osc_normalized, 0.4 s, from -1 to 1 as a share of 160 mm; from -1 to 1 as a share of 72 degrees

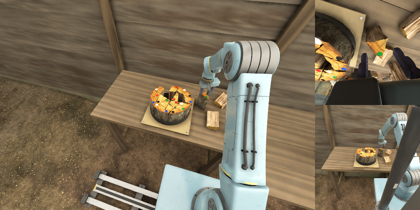R 624 99 150, 0 0 -100, 45 -89 0, 55. Base. Camera 12 205 733, 59 17 -79, 27 -96 0

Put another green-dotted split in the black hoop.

[0.006, -0.011, -0.175, 0.000, 0.000, 0.000, -0.52, 0.000, 0.000, 0.000]
